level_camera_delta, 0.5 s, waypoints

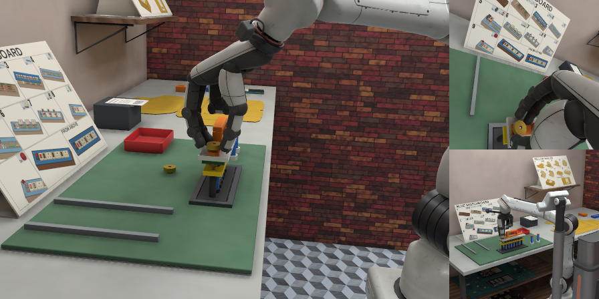R -8 236 800, 0 100 0, -79 0 61, 29, tips 22 41 176, 34 91 178, 10 91 178, -14 57 94, -30 56 84. Base. Camera 368, 1 30 95, 100 -4 0

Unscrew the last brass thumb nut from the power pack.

R501503499499485500490t500506500i500496500m499495500r500500500l500500500
